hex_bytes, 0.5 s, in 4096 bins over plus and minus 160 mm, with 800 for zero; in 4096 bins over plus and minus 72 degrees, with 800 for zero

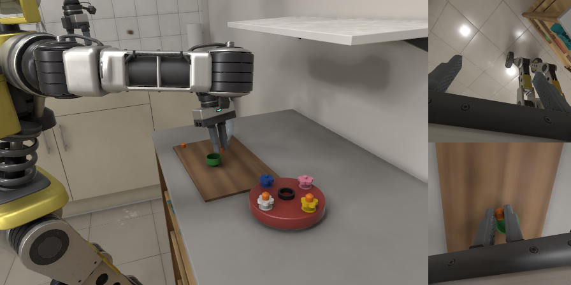R -6 374 824, 12 98 -16, -80 0 -60, 15. L -509 127 1255, 0 100 0, 73 0 -69, 110. Base. Camera 450, -3 40 92, 100 7 0

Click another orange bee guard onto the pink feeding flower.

DA073C8BB800800800FFF800800800800800800000800800800
